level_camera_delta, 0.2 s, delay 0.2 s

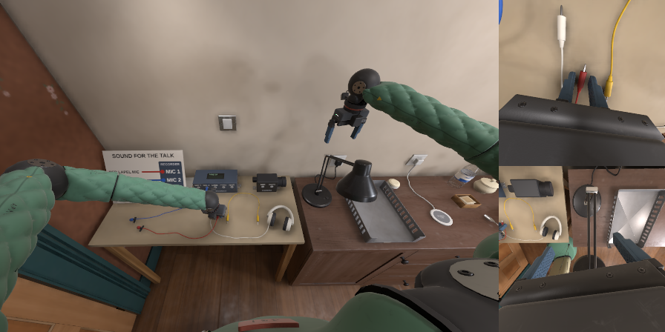R 365 428 599, 0 100 0, 97 0 24, 110. L -167 861 506, 4 97 24, 98 0 -18, 25. Base. Camera 875, 0 70 71, 100 0 0

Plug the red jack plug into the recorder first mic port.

R500500500 L500500500500500500479 B500500500
